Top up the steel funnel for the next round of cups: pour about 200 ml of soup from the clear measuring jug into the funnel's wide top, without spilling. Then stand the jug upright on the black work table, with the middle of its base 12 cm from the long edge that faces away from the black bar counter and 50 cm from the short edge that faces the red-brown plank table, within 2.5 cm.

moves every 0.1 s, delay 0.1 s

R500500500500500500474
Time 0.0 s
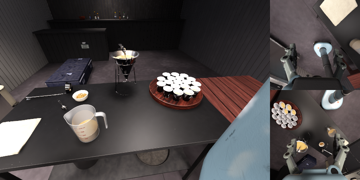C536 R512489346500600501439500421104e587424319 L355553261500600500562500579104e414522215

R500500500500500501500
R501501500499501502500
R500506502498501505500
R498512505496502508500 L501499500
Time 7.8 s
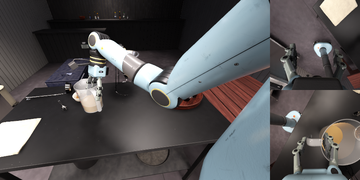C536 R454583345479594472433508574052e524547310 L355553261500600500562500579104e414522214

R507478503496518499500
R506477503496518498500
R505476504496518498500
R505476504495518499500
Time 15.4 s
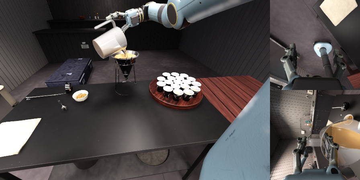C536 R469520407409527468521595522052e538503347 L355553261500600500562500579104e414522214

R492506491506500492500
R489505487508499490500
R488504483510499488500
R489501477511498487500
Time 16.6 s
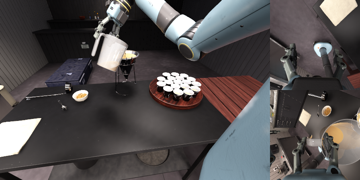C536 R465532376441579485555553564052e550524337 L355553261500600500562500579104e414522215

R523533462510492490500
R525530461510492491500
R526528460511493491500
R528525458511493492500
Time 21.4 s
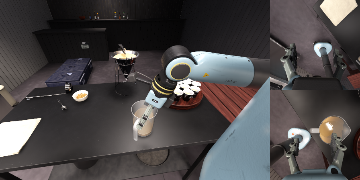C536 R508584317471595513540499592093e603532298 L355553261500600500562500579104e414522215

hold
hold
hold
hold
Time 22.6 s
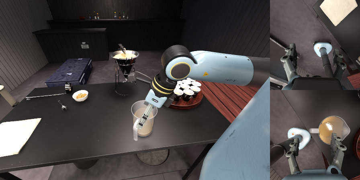C536 R508584317471595513540499592093e603531299 L355553261500600500562500579104e414522215

hold
hold
hold
hold
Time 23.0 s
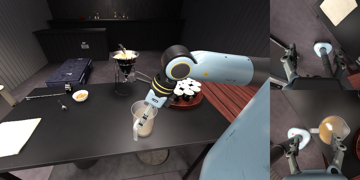C536 R508584317471595513540499592093e603531299 L355553261500600500562500579104e414522215

done
